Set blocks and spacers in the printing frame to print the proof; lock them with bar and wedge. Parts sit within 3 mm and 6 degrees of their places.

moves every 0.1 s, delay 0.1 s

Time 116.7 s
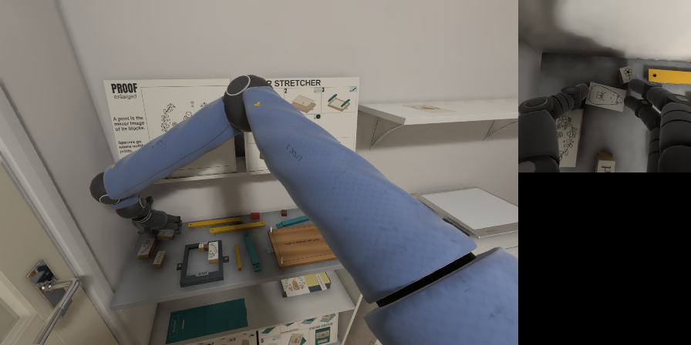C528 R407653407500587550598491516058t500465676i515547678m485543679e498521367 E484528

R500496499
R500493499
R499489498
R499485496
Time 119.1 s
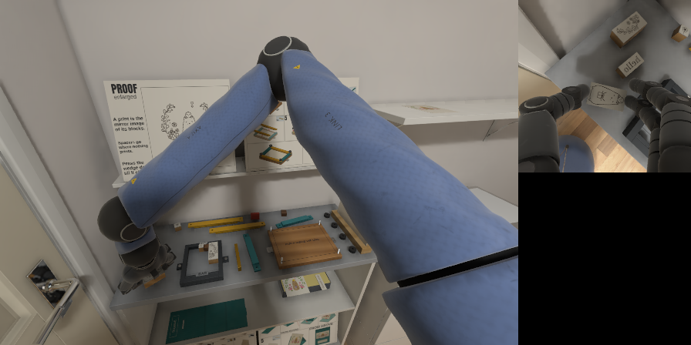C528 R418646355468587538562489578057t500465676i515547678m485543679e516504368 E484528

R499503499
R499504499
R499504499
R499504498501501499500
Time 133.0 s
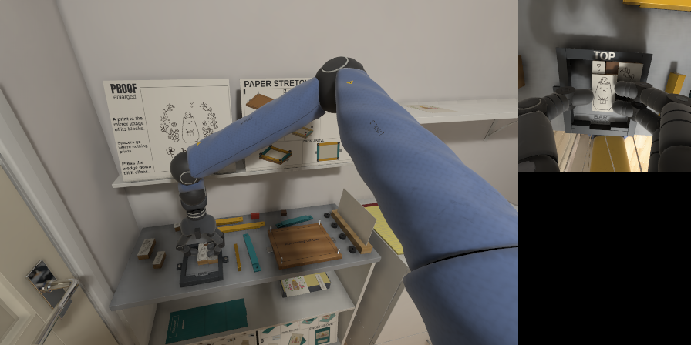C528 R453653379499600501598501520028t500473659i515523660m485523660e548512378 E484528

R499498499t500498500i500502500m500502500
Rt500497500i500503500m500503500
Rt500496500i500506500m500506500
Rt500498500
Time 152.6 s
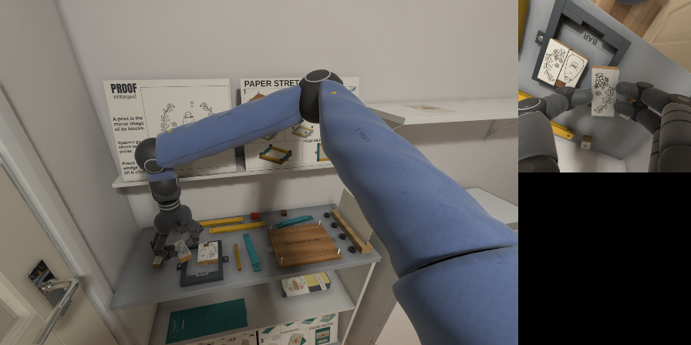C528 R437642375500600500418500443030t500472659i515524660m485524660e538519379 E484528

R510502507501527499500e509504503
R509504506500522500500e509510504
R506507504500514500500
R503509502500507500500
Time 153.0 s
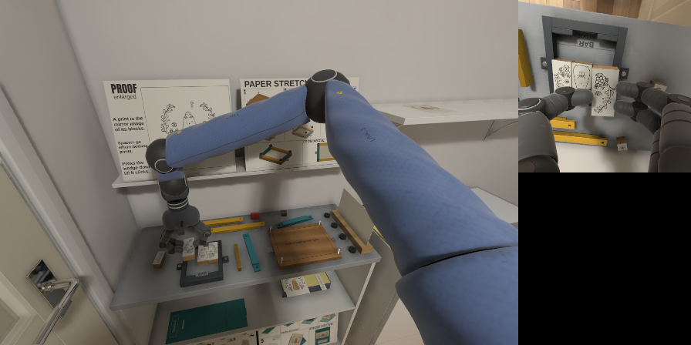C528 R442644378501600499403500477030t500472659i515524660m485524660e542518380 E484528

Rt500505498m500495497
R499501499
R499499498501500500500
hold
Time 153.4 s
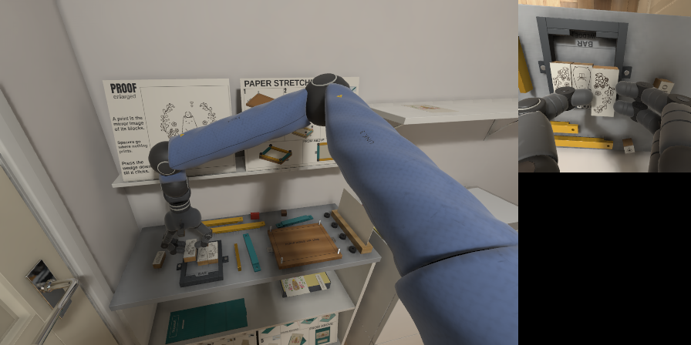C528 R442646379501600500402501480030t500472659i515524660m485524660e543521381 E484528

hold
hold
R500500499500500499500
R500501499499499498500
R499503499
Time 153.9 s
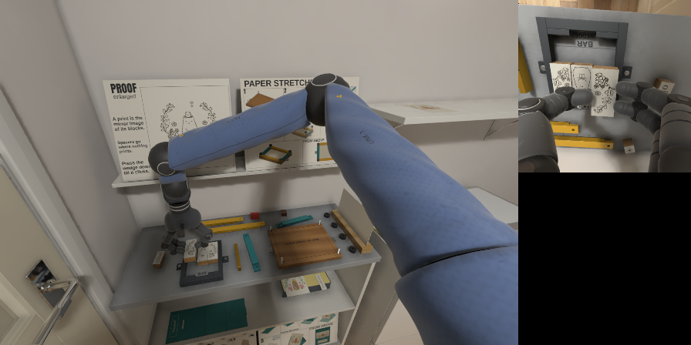C528 R442646378501600500402501480030t500472659i515524660m485524660e542521381 E484528

R499503499500500500500
R500503499
R500503500
R501502500
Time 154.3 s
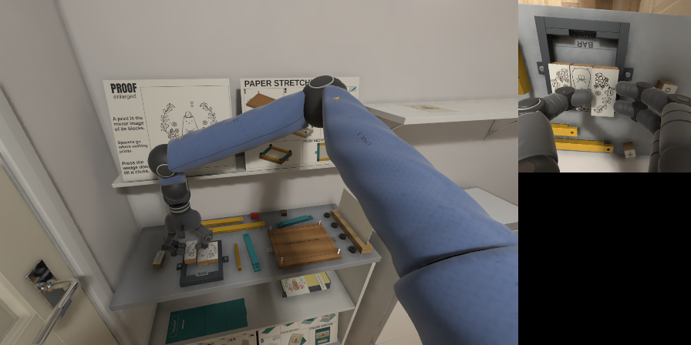C528 R442648378502600499402502480030t500472659i515524660m485524660e541522381 E484528

R502501499
R501502499
R500503499
R499504500
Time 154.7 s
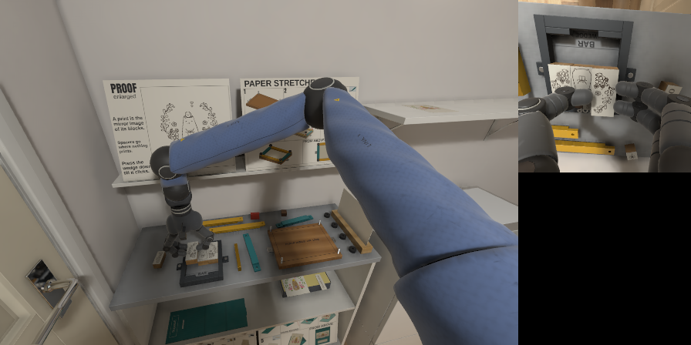C528 R443650379502600499402502480030t500472659i515524660m485524660e542523381 E484528

R499504500
R499504500
R499504499
R499504499
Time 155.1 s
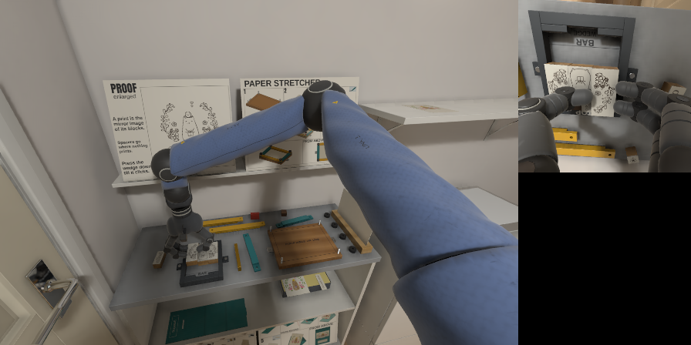C528 R443652379502600499402502480030t500472659i515524660m485524660e541525382 E484528

R499504499
hold
R500498499
hold
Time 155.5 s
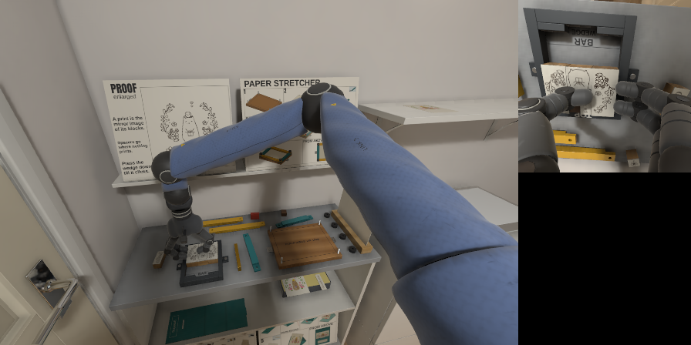C528 R443653379502600499402502480030t500472658i515524660m485524660e541526382 E484528

R499499499
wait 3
Rt500504498i500497499m500497498
R500498499t500501500i500499500m500499500
Rt500499500i500501500m500501500
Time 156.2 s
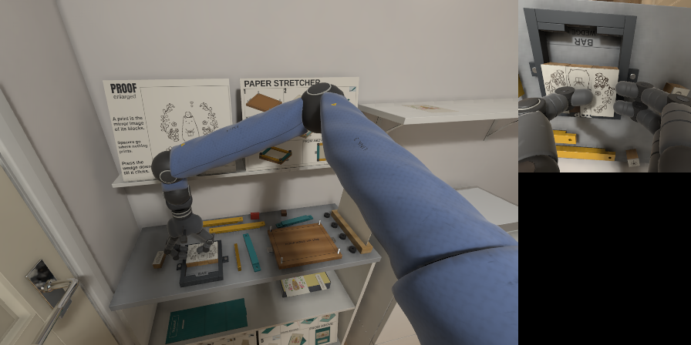C528 R443653379502600499402502480030t500472659i515524660m485524660e541526382 E484528

Rt500497500i500503500m500503500
Rt500496500i500504500m500504500
Rt500497500i500505500m500504500
Rt500499500m500503500
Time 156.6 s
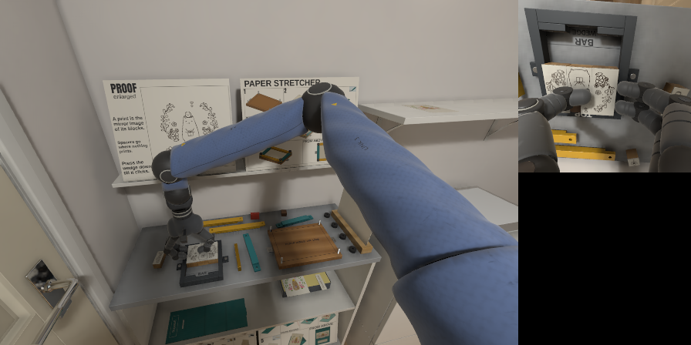C528 R443653379502600499402502480036t500469659i515527660m485527660e541526382 E484528

hold
R499498499t500503500i500499500m500500501
R499492499t500505499i500497499m500498500
R498485500501500500500t500503500i500497500m500497500
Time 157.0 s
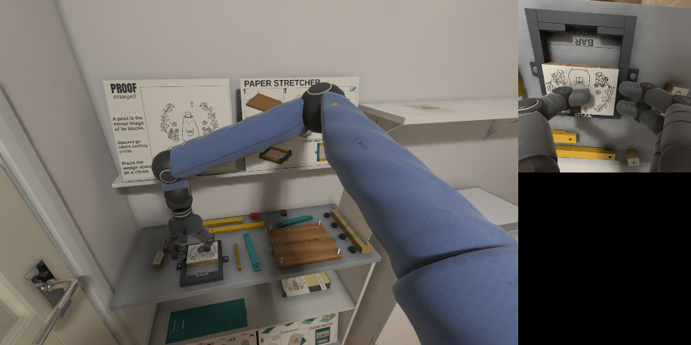C528 R443653379502600499402502480037t500470659i515529660m485529660e541525382 E484528

R493479507505499501500t500502499i500499499m500499499
R486478516509498503500t500500501i500499500m500499500
R478481527515497505500t500500499i500499500m500499500
R472487536521496507500t500502499i500497499m500497499e486488494
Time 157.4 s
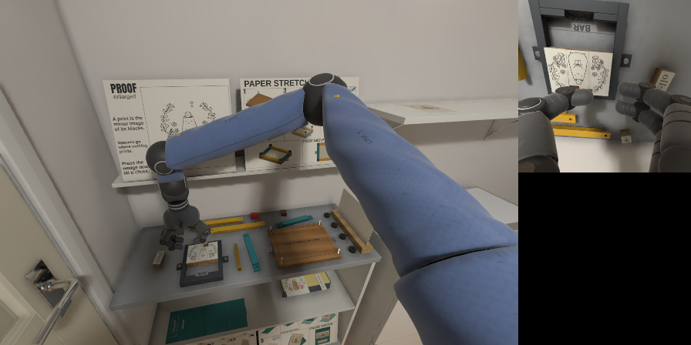C528 R438644385498600509402500478032t500472659i515527660m485527660e541521381 E484528

R468492540524496507500t500499500i500499500m500499500e481490494
R467494541524496507500t500499501e479497496
R468497540524496507500t500499501i500501501m500501501e480504498
R470500538524496507500e479508498
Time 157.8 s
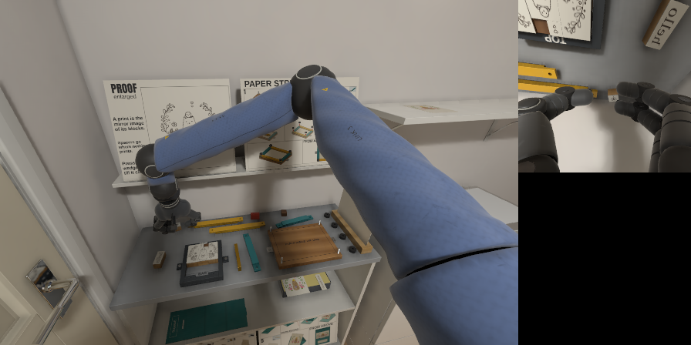C528 R425642403488591539404499472031t500472658i515525660m485526660e533516378 E484528

R476505531520497505500e481511499
R482509521515497504500e484514501
R490511511e491513502
R496511504504499502500
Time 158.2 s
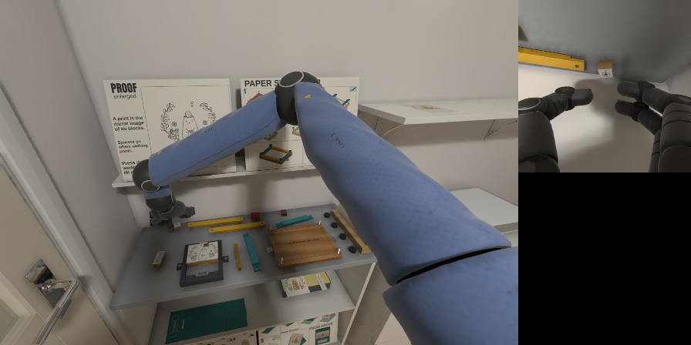C528 R415644416480578559405500468031t500472659i515526660m485526660e525519377 E484528

R500507500
R500502498501500500500
hold
hold
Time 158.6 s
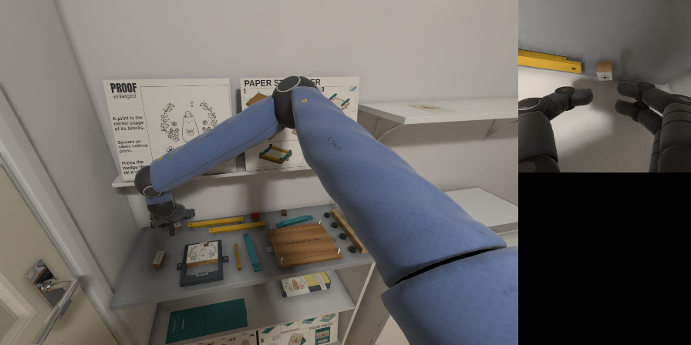C528 R415647416479577561405500468031t500472659i515526660m485526660e524522377 E484528

R498503503
R497508506
R496512507
R496512507
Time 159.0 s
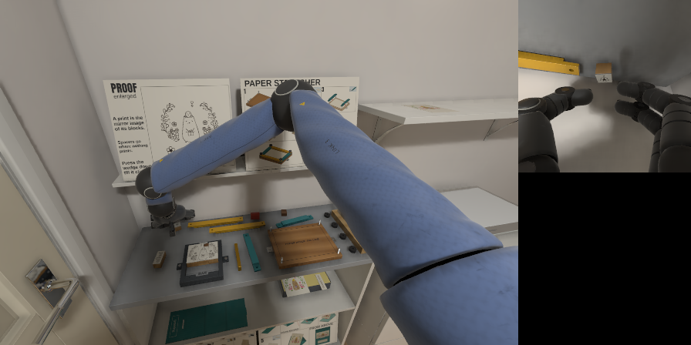C528 R414649418480577561405500468031t500472659i515526660m485526660e523523378 E484528

R497512504
R499510501e497510502
R499507500e498506501
R499504500
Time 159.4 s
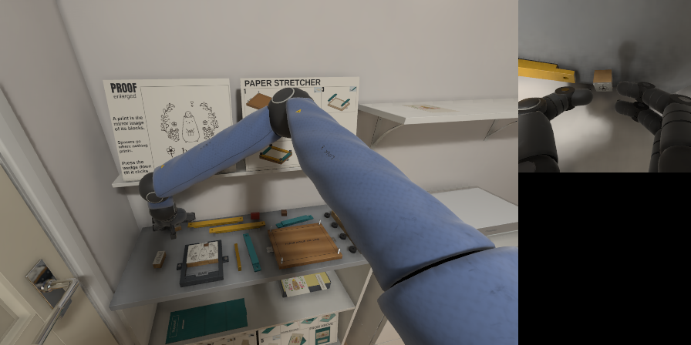C528 R413655420480577561405500468031t500472659i515526660m485526660e522528378 E484528

hold
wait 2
R500499498t500506500i500495500m500495500
hold
Ri500495500m500495500
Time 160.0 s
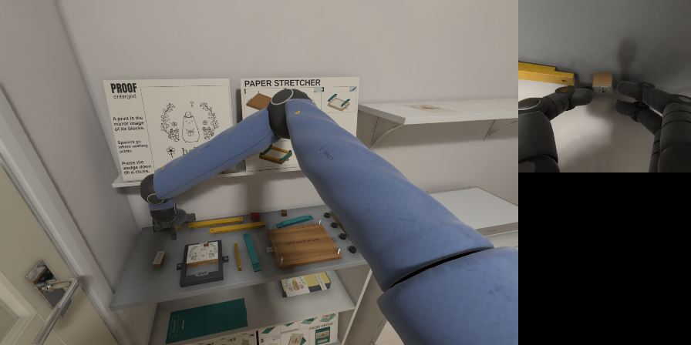C528 R413656420479577561405500468030t500473659i515525660m485525660e521528379 E484528

Rt500503500i500495500m500495500
Rt500502500i500495500m500495500
Rt500499500i500495500m500495500
Rt500498500i500500499m500495500
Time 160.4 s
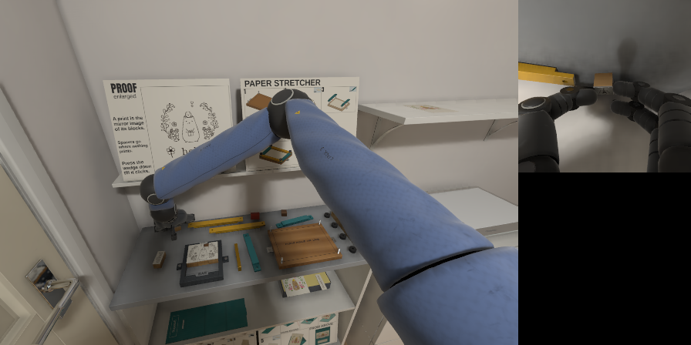C528 R414656420479577561405500468018t500478659i515520661m485519660e522529379 E484528

Ri500501499m500495499
Rm500495500
Rm500495500
Rm500495500
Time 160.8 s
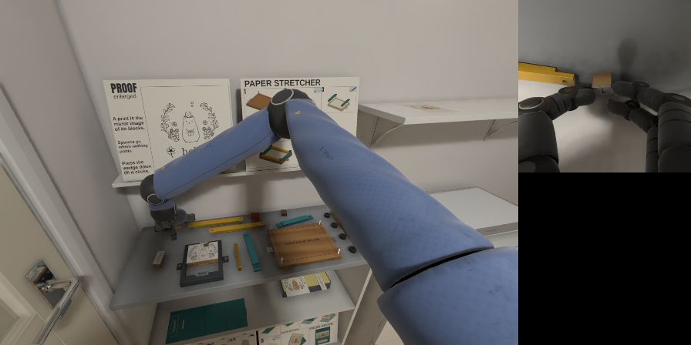C528 R414656420479577561405500468017t500476659i515519660m485513660e521529379 E484528

Rt500502500m500498500
Rt500505498i500498499m500499499
Rt500507497i500496498m500498498
Rt500505498i500496499
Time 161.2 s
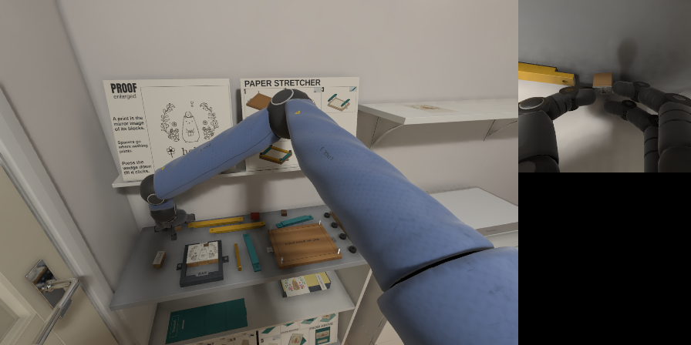C528 R414656420479577561405500468014t500478659i515520660m485509660e522529379 E484528

hold
Rt500503499
Rm500501501
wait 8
R499496499
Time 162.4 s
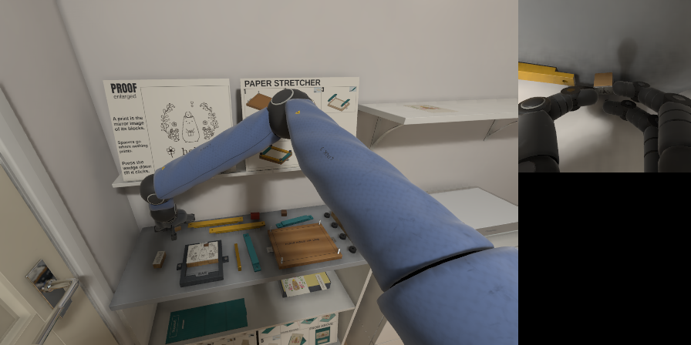C528 R414656420479577561405500468012t500479659i515520660m485508659e522529379 E484528

R499492498
R500489497
R501486496
R502481493
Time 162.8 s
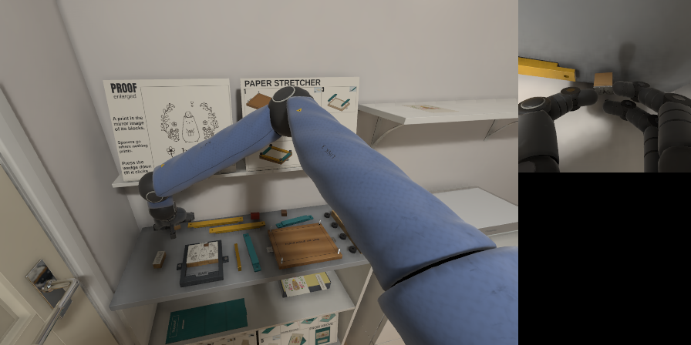C528 R414653420479577561405500468012t500479659i515520660m485508659e522527378 E484528

R505476488500501500500e505484497
R516477477500503500500e508480496
R528479467500505500500e512481497
R537486461499507500500m500499500e510484497
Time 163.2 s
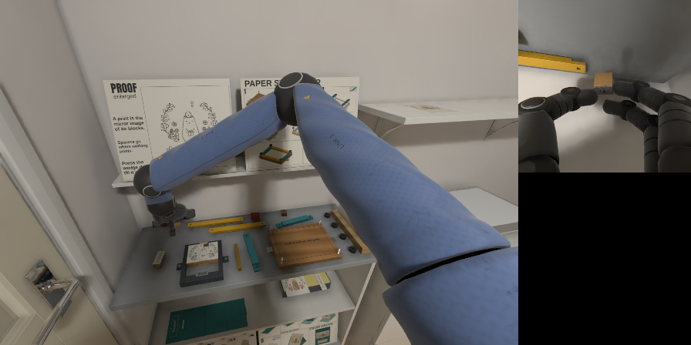C528 R419644413480577561405500470012t500479659i515520660m485508659e525520377 E484528

R540492459499509499500i500495498e506486497
R541497459499510499500t500504498m500499499e502490497
R541497459499510499500t500505498i500494498m500499499e500489496
R542496459500510499500i500494497m500498499e496486494
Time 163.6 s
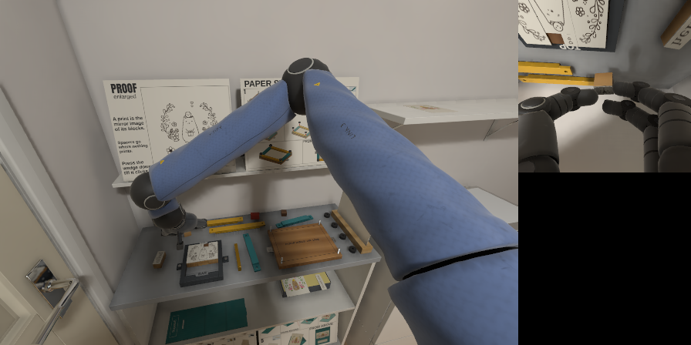C528 R436640396487577563402499482012t500479659i515520660m485507659e529513376 E484528

R542497459500509499500t500505497i500493497e492484492
R541498459500509498500t500506497i500492496m500498499e480468481
R539501461500509498500i500492497e466454469
R532506469500508499500m500499500e460457465
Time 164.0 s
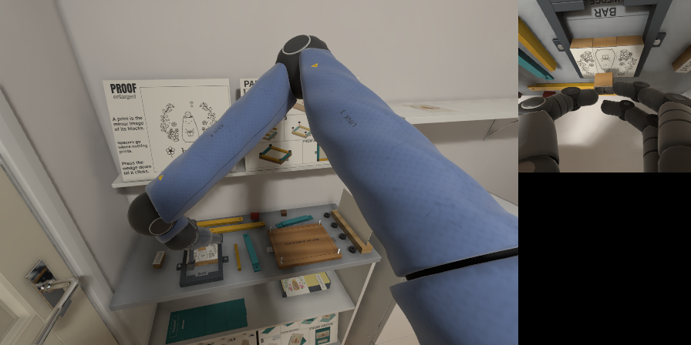C528 R454639379495577564400499494011t500480659i515520660m485506658e525503371 E484528

R523511478500506499500e468478477
R513514489e482500493
R505514498499502499500t500505498e493509503
R501508500i500493497m500501501
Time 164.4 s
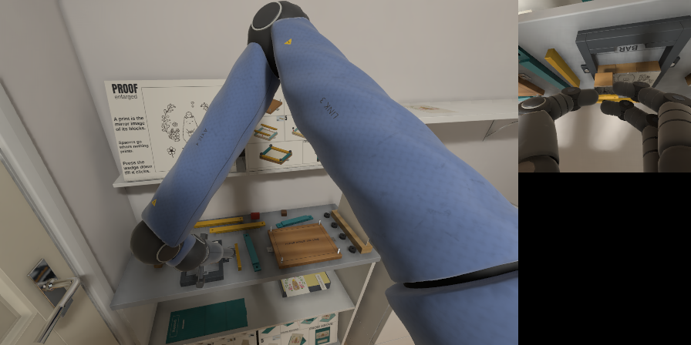C528 R464644373500576565400499500010t500480659i515520661m485505658e512492361 E484528

Rt500503498i500494497m500502501
Rt500503498
hold
hold
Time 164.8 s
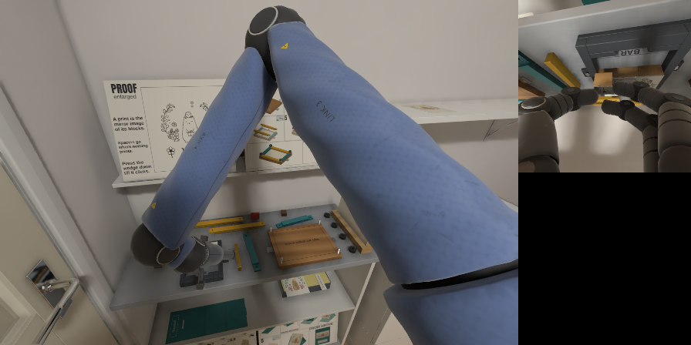C528 R464646372500577564400499501011t500479659i515520660m485506659e511494361 E484528

R499501499499501499500
R498502499499501498500
R498503499
R499503499
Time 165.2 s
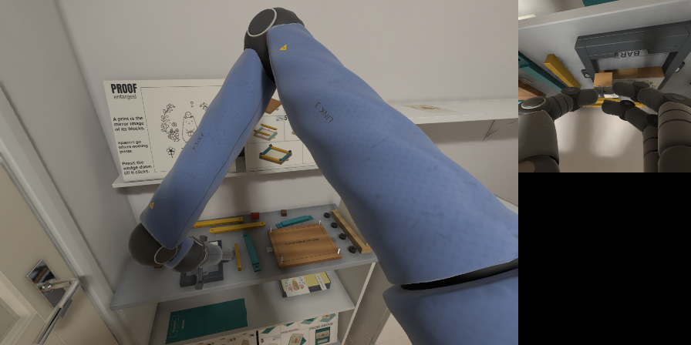C528 R463647372502577563400501502011t500479659i515520660m485507659e510494361 E484528

R500504498
R500504498
R499505499
R499504499
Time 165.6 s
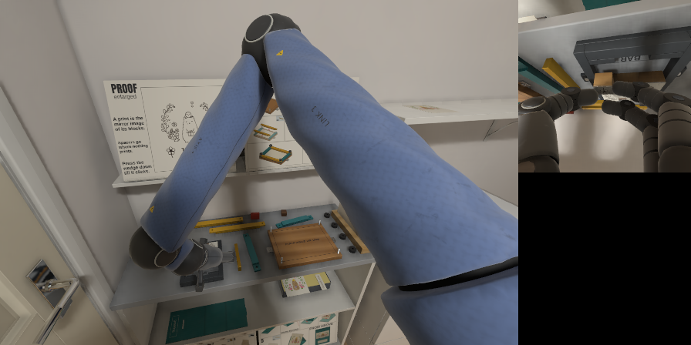C528 R464649372502577563400501502011t500479659i515520660m485507659e509496362 E484528

R500503499
R501502500
R501502500
R500501500
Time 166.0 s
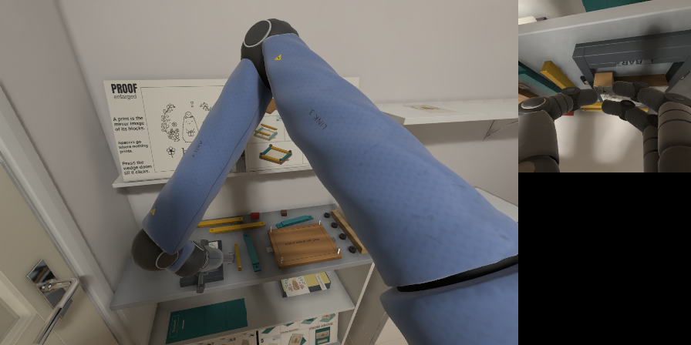C528 R464651373502577563400501502011t500479659i515520660m485507659e508498363 E484528

R500502499
R500503499
R499503499
R499502499
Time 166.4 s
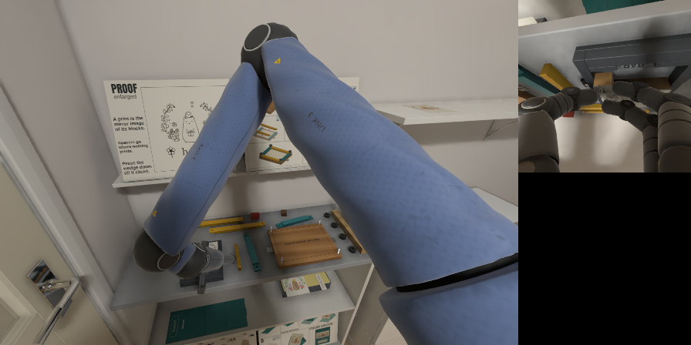C528 R464652373502577563400501502011t500479659i515520660m485507659e508499363 E484528

hold
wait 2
Rt500502499i500497499
Rt500501500i500499500
R499498499t500498500i500502500m500502500
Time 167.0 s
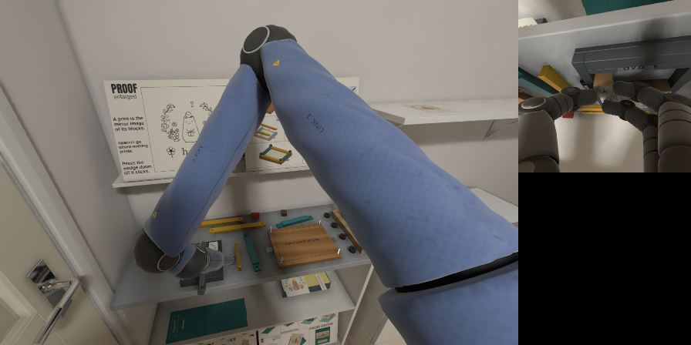C528 R464653373502577563400501502011t500479660i515520660m485507659e508500364 E484528

Rt500497500i500503500m500503500
Rt500495500i500505500m500505500
Rt500493500i500508500m500514501
Rt500496499i500504500m500515501
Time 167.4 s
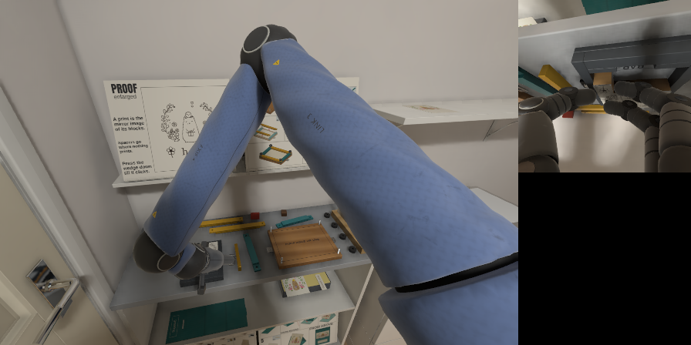C528 R464653373502577563400501502019t500475660i515523661m485511659e508500364 E484528

Rt500499499i500501500
hold
R500497499t500500499i500500499m500504500
R500490498t500499500
